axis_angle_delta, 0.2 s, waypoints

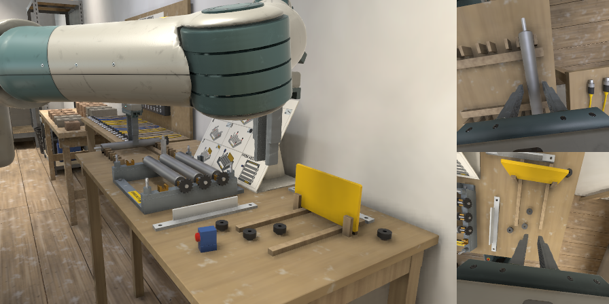R 490 -446 194, 0 0 -100, -18 -98 0, 26. L 688 495 43, -1 0 -100, 18 98 0, 51. Base. Camera -27 -907 375, 65 72 -24, 74 -67 1

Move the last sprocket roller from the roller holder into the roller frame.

right position: 0.0 0.0 0.0
left position: 0.0 0.0 -1.3; rotation: 0.69 -0.72 -0.04 0.3
base: 0.0 0.0 0.0
